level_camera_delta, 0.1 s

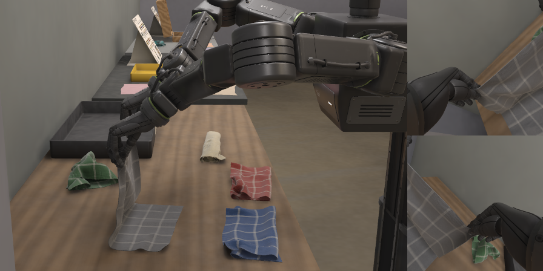R -172 377 1348, -16 99 -1, -98 -16 -13, 0, tips 13 39 105, 21 44 106, 4 40 106, -11 38 102, -23 40 92. L -164 378 1133, -16 99 0, 99 16 -6, 0, tips 12 -42 104, 24 -43 106, 2 -44 106, -11 -38 102, -23 -40 92. Base. Camera 570, 0 27 96, 100 -1 0

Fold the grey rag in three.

R490519500500500498500t502522490i495483493m500494496r500500500l500500500 L490518500500500498500t504479490i492514494m501508496r500500500l500500500 B500500500
